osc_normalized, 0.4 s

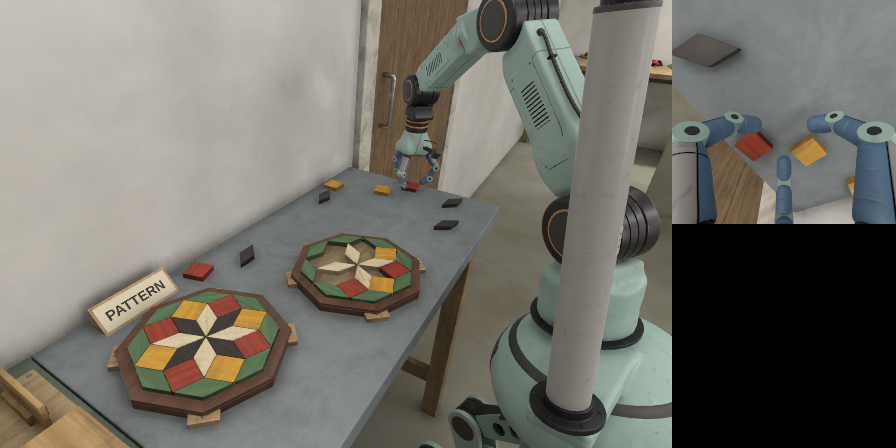R 474 -215 49, 0 0 -100, 71 71 0, 56, tips 0 -35 137, 31 18 137, -31 18 137. Base. Camera -164 699 525, 62 -61 -49, -69 -72 3

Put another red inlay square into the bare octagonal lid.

[0.213, -0.320, -0.143, 0.003, 0.000, -0.210, 0.21, 0.000, 0.000, 0.000, 0.000, 0.000, 0.000, 0.000, 0.000, 0.000, 0.000, 0.000, 0.000]
